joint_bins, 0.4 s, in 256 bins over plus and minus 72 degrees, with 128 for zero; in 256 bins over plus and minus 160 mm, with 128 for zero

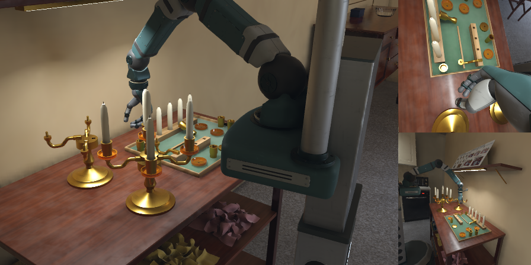R joints 20 54 82 42 130, 639 -199 928, 55 28 -78, -67 -40 -62, 12, tips 16 34 124, 24 61 125, 7 61 125. Torso joints 735. Base. Camera -178 981 1503, 38 -83 -40, -90 -43 2

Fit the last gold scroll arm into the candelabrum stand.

147 135 132 120 80 0 129 139 125 127 122 127 128 122 127 128 128 128 128
